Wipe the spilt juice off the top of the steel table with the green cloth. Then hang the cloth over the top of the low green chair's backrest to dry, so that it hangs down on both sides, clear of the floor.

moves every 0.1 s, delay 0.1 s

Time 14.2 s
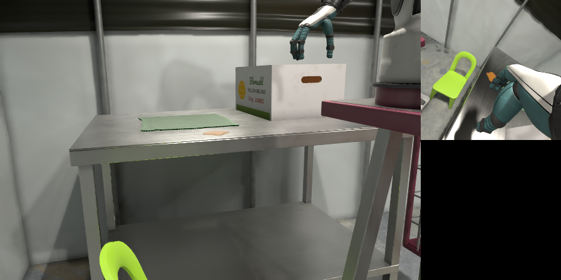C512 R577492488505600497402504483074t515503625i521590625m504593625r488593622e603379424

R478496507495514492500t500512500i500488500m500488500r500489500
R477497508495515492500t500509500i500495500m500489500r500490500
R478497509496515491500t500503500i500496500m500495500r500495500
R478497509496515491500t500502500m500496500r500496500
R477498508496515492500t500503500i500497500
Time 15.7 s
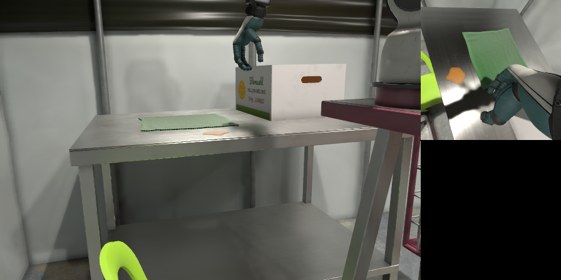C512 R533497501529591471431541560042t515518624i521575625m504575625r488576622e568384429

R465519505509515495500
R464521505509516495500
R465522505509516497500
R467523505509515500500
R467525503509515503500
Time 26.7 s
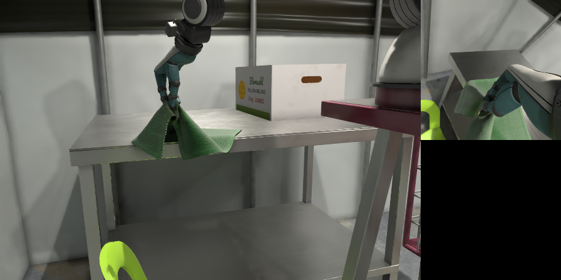C512 R474521444499600501428499569001t517536625i522552626m508552626r487547621e531387393

R475492469500482501500
R473492468501482501500
R474492468501482502500
R474492469500482502500
R477493473500483502500
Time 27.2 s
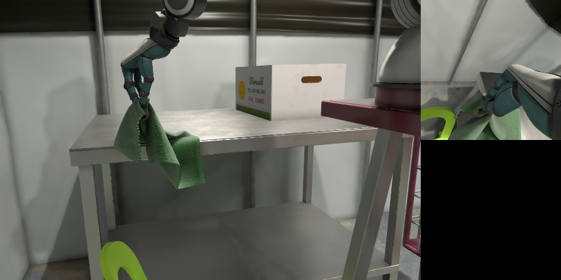C512 R460517427496600502409496541000t517536625i522552626m508551626r487547621e533386394

R478494475500482502500
R479496476500482501500
R478497477500483501500
R475499476500484502500
R469503473500485503500
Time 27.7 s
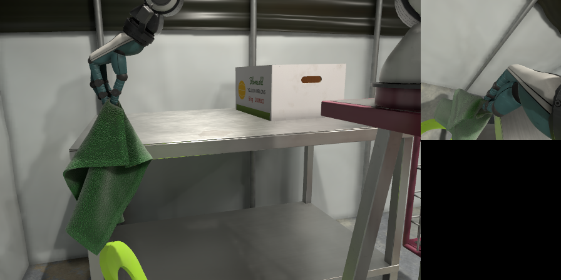C512 R448516416494600501401494514000t518536625i522552626m508551626r487547621e533388403

R464507471499487503500
R460513471499487503500
R461519476499487503500
R466527480499486504500
R472534484500486504500
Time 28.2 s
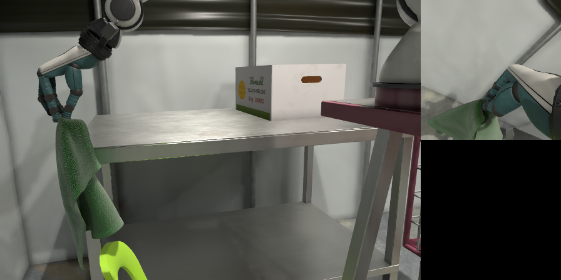C512 R428522402490599498401490488000t518536625i522552626m508551625r487547621e522400412

R482538489500492503500
R491541492499497502500
R498541496499499502500
R503542500500500502500
R505540500500500502500
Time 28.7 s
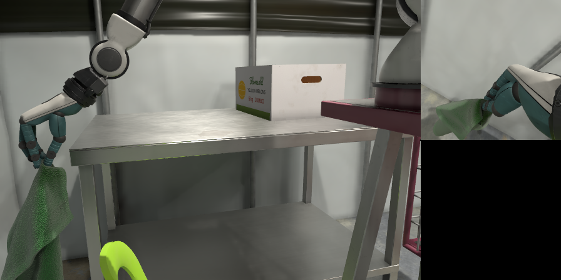C512 R419546396485599496404485475000t518536625i522552626m508551625r487547621e509420418

R506537501
R505529501500500501500
R503519500
R502509500500501501500
hold
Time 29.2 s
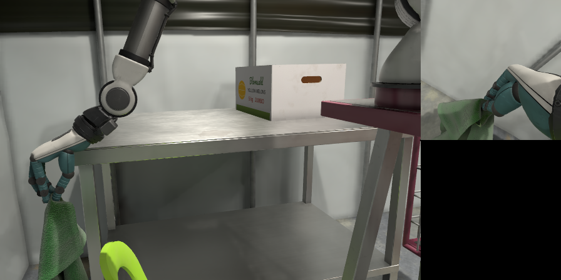C512 R420562397484599496405483475000t518536625i522552626m508551625r487547621e502433417

hold
hold
hold
hold
R501497499
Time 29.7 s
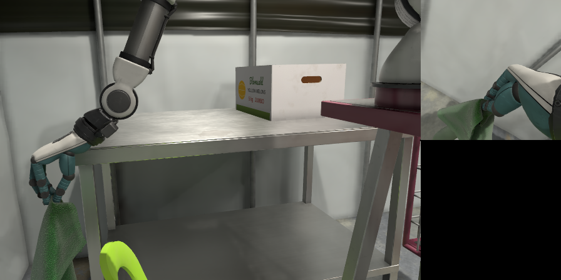C512 R421562397483598496405483476000t518536625i522552626m508551625r487547621e501433417

R502496499
R502496499
hold
hold
hold
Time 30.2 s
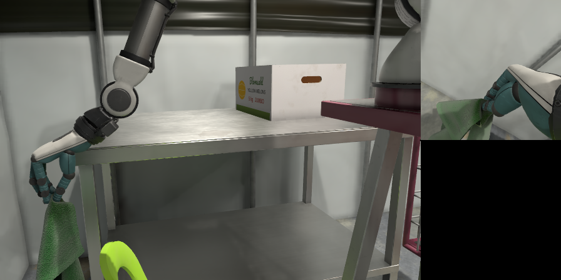C512 R421562397483598496405483476000t518536625i522552626m508551625r487547621e501433417

hold
hold
hold
hold
hold
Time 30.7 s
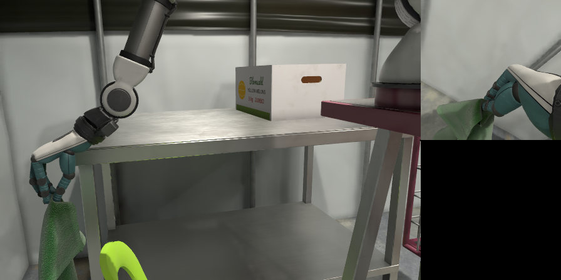C512 R421562397483598496405483476000t518536625i522552626m508551625r487547621e501433417

hold
hold
hold
hold
hold
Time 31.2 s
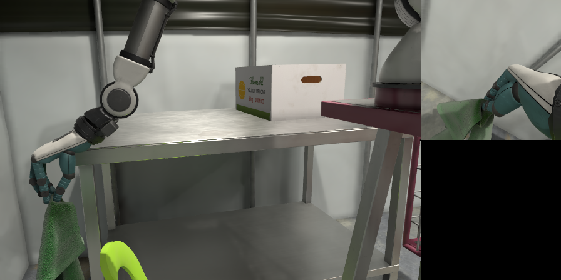C512 R421562397483598496405483476000t518536625i522552626m508551625r487547621e501433417

hold
hold
hold
hold
hold
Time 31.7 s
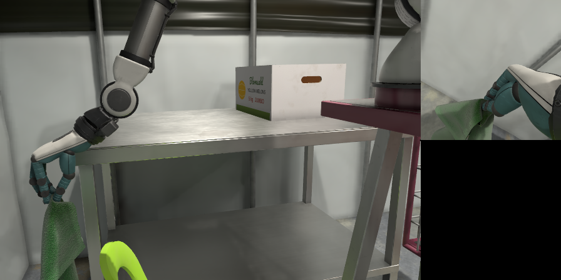C512 R421562397483598496405483476000t518536625i522552626m508551625r487547621e501433417

hold
hold
hold
hold
hold
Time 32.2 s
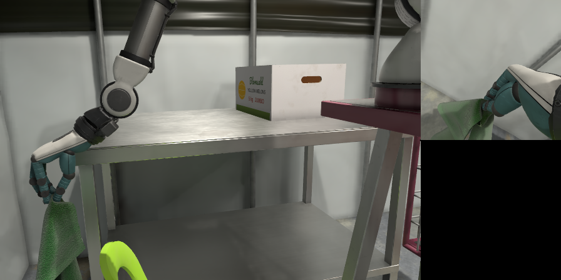C512 R421562397483598496405483476000t518536625i522552626m508551625r487547621e501433417

hold
hold
hold
hold
hold
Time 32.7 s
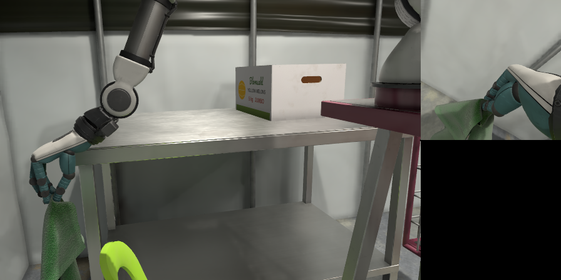C512 R421562397483598496405483476000t518536625i522552626m508551625r487547621e501433417

hold
hold
hold
hold
hold
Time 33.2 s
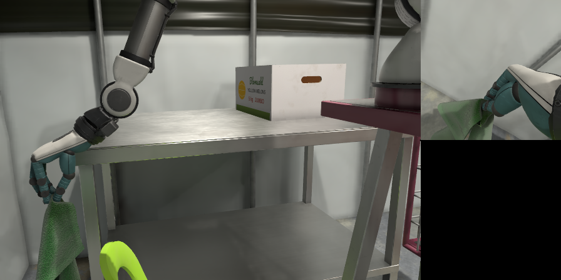C512 R421562397483598496405483476000t518536625i522552626m508551625r487547621e501433417

hold
hold
hold
R509501502500499501500
R518504505500499502500
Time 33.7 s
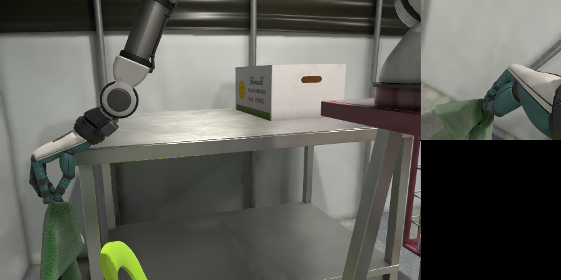C512 R421562397483598496405482476000t518536625i522552626m508551625r487547621e501433417

R526508508499500503500
R531510509499500503500
R534512510499500504500
R533512509499500504500
R533512510499500504500
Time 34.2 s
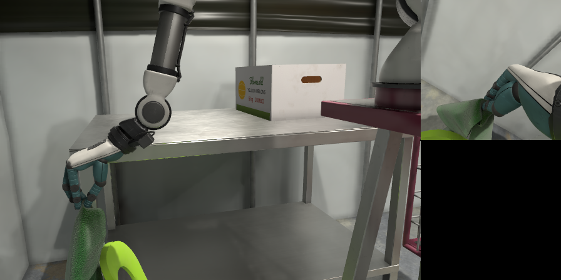C512 R436568401477597494406476476000t518536625i522552626m508551625r487547621e503434422

R533513509499500504500
R533514509499500504500
R532515508499499504500
R531517508499499504500
R529519507499500504500
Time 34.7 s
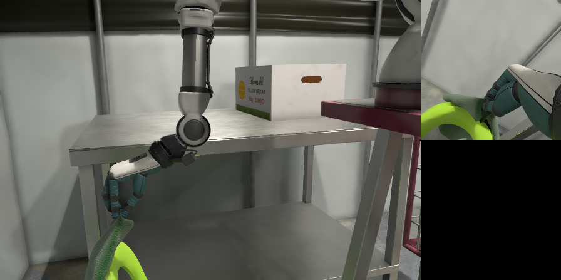C512 R452576406470595492408469476000t518536625i522552626m508551626r487547621e506441431

R528523507499500503500
R525526506499500502500
R519528504499500502500
R515531503500500502500
R511533503500500502500
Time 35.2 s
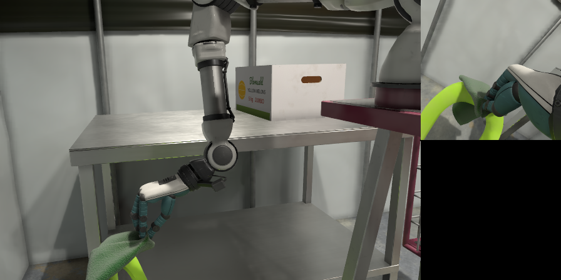C512 R465590409465593491410464476000t518537624i522552626m508551626r487547621e507457440

R507533501
R501534499
R496532498
R496526498
R497519499
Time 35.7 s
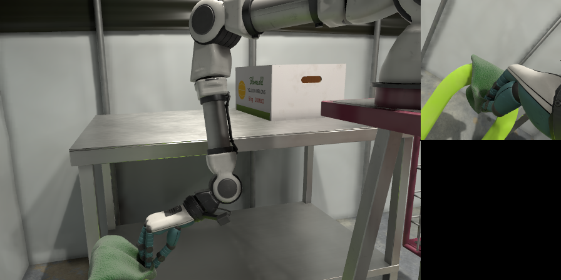C512 R466607409464593490410463476000t518537624i522552626m508551626r487547621e507476441

R499509499
hold
hold
R500498500
hold
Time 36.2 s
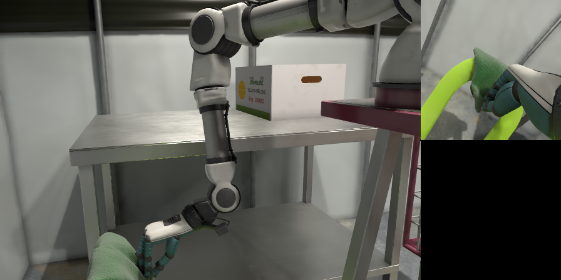C512 R465613409464593491410463476000t518537624i522552626m508551626r487547621e506482440

hold
Rt503543476
Rt502537481i497477489m497490494r500503501
Rt499516493i499495496m496503498r499513502
Rt497492500i499513500m497515500r499524502
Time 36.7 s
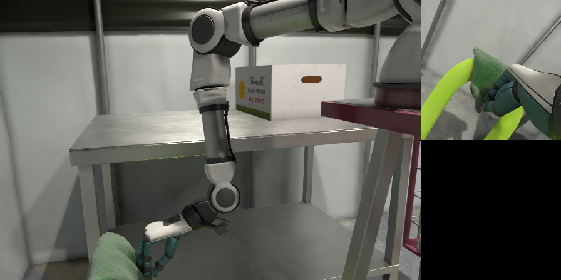C512 R465613409464593491410463477000t518537624i522553626m507552626r487549622e506482440

Rt497484500i499518499m498514499r500518500
Rt497480500i499518498m498518500r501508498
Rt499489500i500510499m499510500r501505499
Rt500497500i500503500m500505501
Ri500499501r500504500
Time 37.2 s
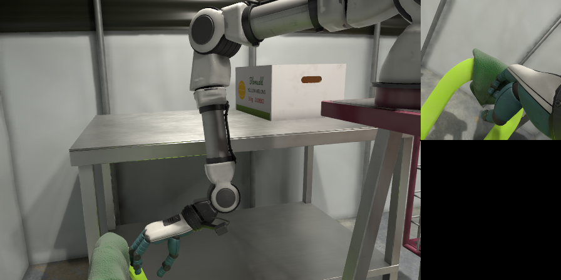C512 R465613409464593491410463476037t515521624i521573625m504572625r488568622e506482440

Rm500499500
hold
hold
hold
hold
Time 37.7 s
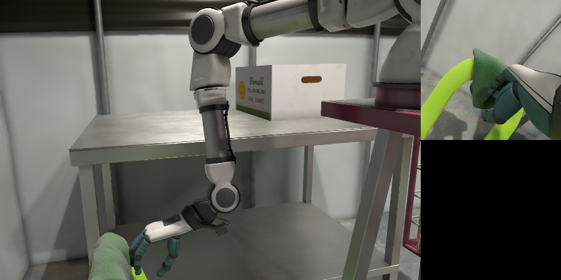C512 R465613409464593491410463476036t515521624i521572626m504572625r488572622e506482440

hold
hold
hold
hold
hold
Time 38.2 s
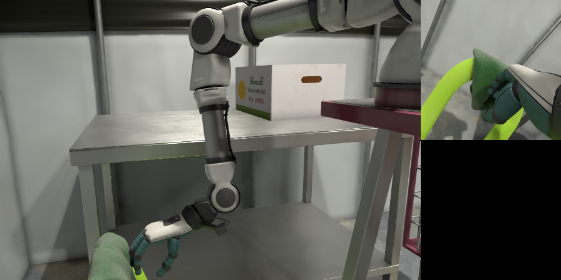C512 R465613409464593491410463476036t515521624i521572626m504572625r488572622e506482440

hold
hold
R507494501t500498500i500503500m500503500r500503500
R513489503t500486500i500515500m500515500r500514500
R520483505500500499500t500478500i500522500m500521500r500518501
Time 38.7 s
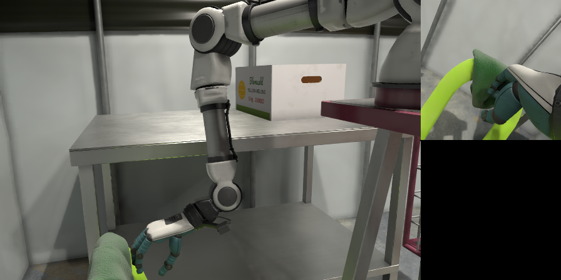C512 R466611410464593491410463477039t515520624i521574626m504574625r487574622e506481441

R524476506501500497500m500518500r500517500
R523467505501500496500m500509500r500510499
R519458505502500494500r500505499
R513454503502500492500
R508452501502500492500
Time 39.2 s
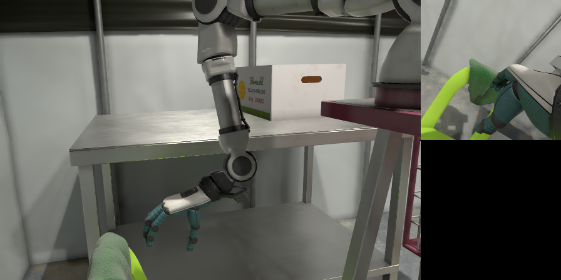C512 R477596413471595493408470476080t515499624i521594626m504594625r487595621e509465443

R506456501502500493500
R505463501502500494500
R503471500501499495500
R502480499500499496500
R501490500500500498500
